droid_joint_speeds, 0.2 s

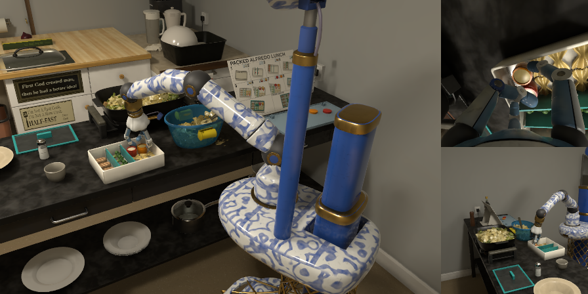R joints -13 54 -9 60 -8 63 -99, 680 33 882, 9 -24 -97, -35 90 -26, 51, tips 0 29 102, 29 17 146, -33 19 147. Torso joints 495. Base. Camera -457 976 1690, 53 -69 -50, -78 -62 2

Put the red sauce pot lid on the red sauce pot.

[0.18, -0.03, 0.28, -0.39, 0.29, 0.53, -0.19, 0.64, 0.000, 0.000, 0.000, 0.000, 0.000, 0.000, 0.000, 0.000, 0.000, -0.001, 0.000, 0.000, 0.00]
